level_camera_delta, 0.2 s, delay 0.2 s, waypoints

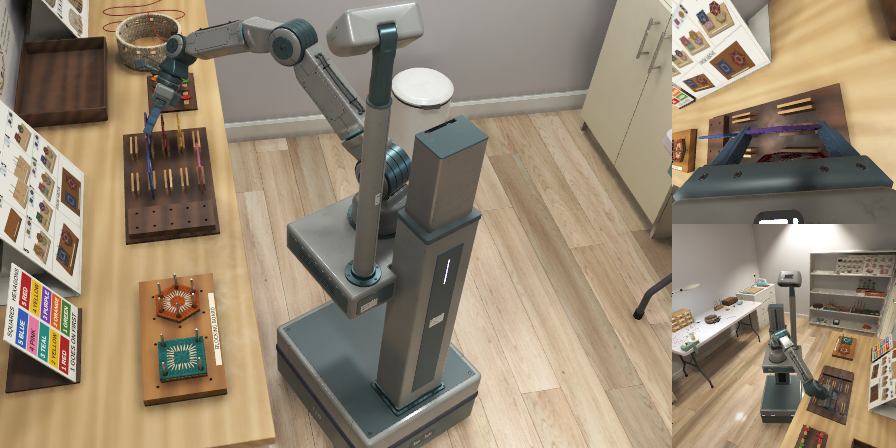R -450 1374 1693, -40 75 -52, -17 50 85, 95. Base. Camera 1458, 3 71 70, 100 -4 0

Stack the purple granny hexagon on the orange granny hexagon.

R509415465500500499490 B500500500
